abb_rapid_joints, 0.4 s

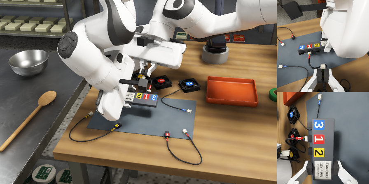R joints -70 27 61 157 3 36 -82, 361 -299 55, -36 46 -81, 86 -18 -48, 37. L joints 12 78 75 117 -131 87 112, 281 -254 99, 67 -30 -68, -40 -92 0, 4. Camera 1152 -169 614, -82 -11 -56, -10 99 -4
T_ROB_R: MoveAbsJ [-69.6,26.5,60.7,157.3,3.0,35.7,-81.5], vmax, fine, tool0;
T_ROB_R: g_MoveTo 37.4;
T_ROB_L: MoveAbsJ [12.2,78.1,75.4,116.9,-131.4,86.7,112.3], vmax, fine, tool0;
T_ROB_L: g_MoveTo 3.5;

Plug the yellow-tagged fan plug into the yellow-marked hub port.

T_ROB_R: MoveAbsJ [-76.1,24.4,61.1,158.2,9.9,42.7,-76.4], vmax, fine, tool0;
T_ROB_R: g_MoveTo 27.4;
T_ROB_L: MoveAbsJ [12.0,76.9,74.3,115.4,-134.5,83.0,109.9], vmax, fine, tool0;
T_ROB_L: g_MoveTo 0.0;
